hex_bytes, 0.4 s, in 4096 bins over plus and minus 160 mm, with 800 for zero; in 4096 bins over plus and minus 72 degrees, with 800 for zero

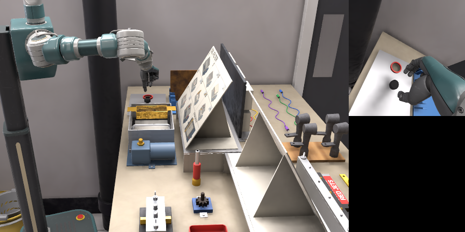R -126 708 1754, 1 100 2, 20 -2 98, 47, tips 15 16 124, 23 78 125, 7 78 125, -10 41 66, -21 39 60. Base. Camera 810, 0 44 90, 100 -1 0

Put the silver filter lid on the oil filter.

81082293C80C7FF81A825800800800800800800800800800800800800800800800800800800
